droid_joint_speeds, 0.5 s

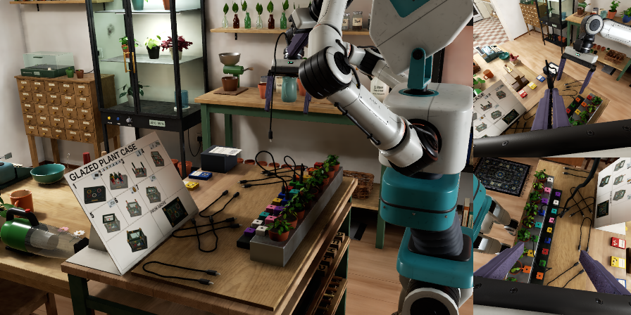R joints 112 41 -87 79 126 -92 -48, 491 -139 318, -4 47 -88, 100 7 0, 120. L joints 140 37 -78 101 -69 77 38, 411 30 535, 60 -50 -63, -64 -77 1, 4. Torso joints 399. Base. Camera -57 1386 721, 41 -85 -33, -90 -43 -3

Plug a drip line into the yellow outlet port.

[0.00, 0.00, 0.00, 0.00, 0.00, 0.00, 0.00, 0.06, 0.00, 0.00, 0.00, 0.00, 0.00, 0.00, 0.00, 1.00, 0.000, 0.000, 0.000, 0.000]
